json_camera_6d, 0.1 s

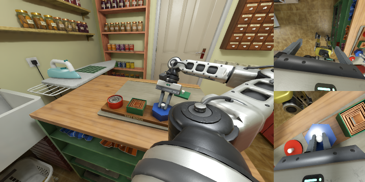R 130 75 458, -27 96 10, -82 -28 49, 20. L -367 -26 -95, 0 87 50, 51 -43 75, 110. Base. Head -59 30. Camera 386, 0 -87 -49
{"right": {"position": [0.130, 0.075, 0.458], "rotation": [-0.499, -0.048, -0.865, -0.825, -0.280, 0.492], "gripper": 0.020}, "left": {"position": [-0.367, -0.026, -0.095], "rotation": [-0.860, -0.254, 0.442, 0.510, -0.426, 0.747], "gripper": 0.110}, "base": [0.000, 0.000, 0.000], "head": [-1.034, 0.517]}

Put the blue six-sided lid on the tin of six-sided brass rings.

{"right": {"position": [0.130, 0.077, 0.459], "rotation": [-0.499, -0.047, -0.865, -0.825, -0.280, 0.491], "gripper": 0.032}, "left": {"position": [-0.367, -0.027, -0.094], "rotation": [-0.860, -0.254, 0.443, 0.510, -0.426, 0.747], "gripper": 0.110}, "base": [0.000, 0.000, 0.000], "head": [-1.033, 0.517]}
